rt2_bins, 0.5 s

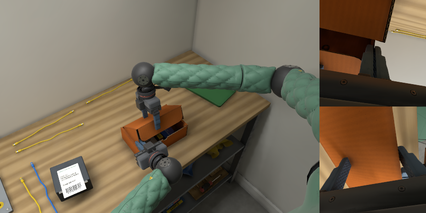R 676 -325 135, -21 5 -98, -95 22 22, 86. L 648 -231 98, 91 -20 -36, 21 98 0, 2. Base. Camera 184 150 920, 48 -51 -72, -72 -69 1

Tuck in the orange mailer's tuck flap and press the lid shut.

0 122 127 126 123 107 140 80 104 134 137 128 127 129 213 128 128 128
